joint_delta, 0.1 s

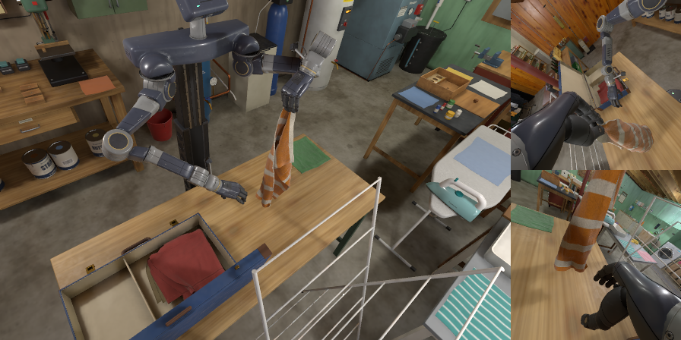R joints 52 75 -121 92 106 -19 -32, 453 -98 242, -5 20 -98, 57 81 14, 68, tips 15 5 125, 21 88 126, 4 88 126, -13 89 122, -28 89 109. L joints 34 102 -53 72 113 -103 -35, 475 123 657, 0 8 -100, -6 99 8, 0, tips 16 -37 125, 21 -52 126, 5 -49 126, -13 -47 122, -27 -49 109. Torso joints 797. Base. Camera 1055 -545 1235, -50 46 -73, 61 79 9

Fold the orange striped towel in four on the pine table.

R497464540456548434456501t500500500i500500500m500500500r500500500l500501500 L489507490484525484459500t504460478i498523488m500513492r500499500l500499500 B500500500
